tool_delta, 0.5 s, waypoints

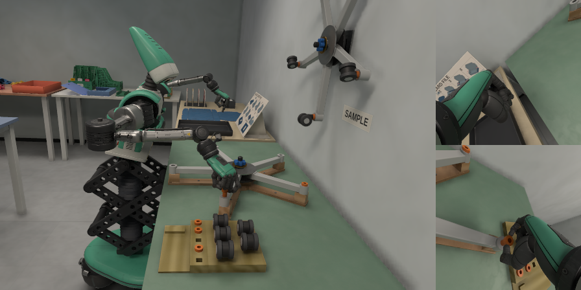R 53 490 962, -1 100 -4, 87 -1 -49, 13, tips 18 28 107, 18 66 108, 6 45 62, -10 42 56, -22 41 51. L 53 384 1894, 0 100 -1, -100 0 2, 0, tips 21 -44 80, 18 -48 125, 6 -44 74, -10 -40 66, -22 -39 60. Base. Camera 590, 2 31 95, 100 -6 0

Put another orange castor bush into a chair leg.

R499500489501504500505t499497500i499504499m500499506r500499506l500499503 L500500500t499499500i500500500m501500500r500500500l500501500 B500500500
